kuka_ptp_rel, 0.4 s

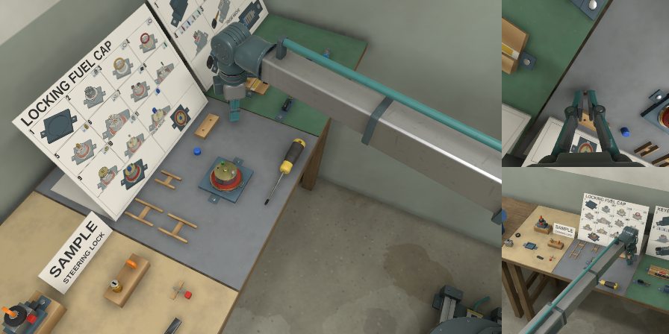R joints 39 90 238 231 0 -89 -49, 774 -586 29, 1 -1 -100, -18 98 -1, 8. Torso joints 589. Base. Camera 748 157 828, -2 -58 -81, -100 2 1

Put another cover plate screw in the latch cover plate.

PTP_REL {A1 -3.99, A2 2.64, A3 -13.7, A4 -13.5, A5 0.02, A6 -2.58, A7 0.78}
GRIP(0.0)
